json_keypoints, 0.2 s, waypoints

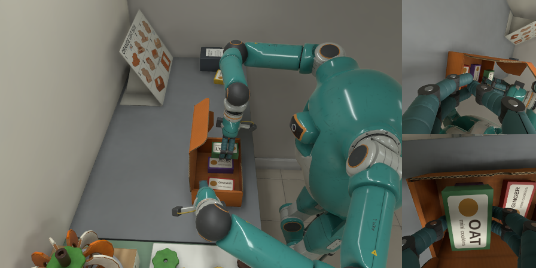R 397 -5 94, 12 0 -99, 0 100 0, 52, tips 0 -34 145, 12 35 146, -12 34 146. L 461 267 185, 12 -76 -64, 10 -63 77, 0, tips 0 6 145, 12 -3 146, -12 -3 146. Base. Camera 442 827 920, 3 -74 -67, -100 -5 0
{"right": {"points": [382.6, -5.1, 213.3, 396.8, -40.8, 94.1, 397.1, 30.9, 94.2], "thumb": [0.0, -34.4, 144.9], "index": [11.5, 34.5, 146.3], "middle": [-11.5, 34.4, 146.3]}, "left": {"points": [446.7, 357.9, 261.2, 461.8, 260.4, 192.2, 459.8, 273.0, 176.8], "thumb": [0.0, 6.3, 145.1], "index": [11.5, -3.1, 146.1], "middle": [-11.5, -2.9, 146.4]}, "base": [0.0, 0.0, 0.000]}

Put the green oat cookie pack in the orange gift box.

{"right": {"points": [391.2, -2.4, 175.3, 405.6, -30.2, 55.9, 406.0, 27.2, 56.4], "thumb": [0.0, -23.9, 143.1], "index": [11.5, 26.7, 145.3], "middle": [-11.5, 25.3, 144.7]}, "left": {"points": [446.7, 357.3, 261.2, 461.7, 259.8, 192.3, 459.7, 272.4, 176.9], "thumb": [0.0, 4.6, 144.4], "index": [11.5, -1.3, 146.0], "middle": [-11.5, -1.5, 145.9]}}
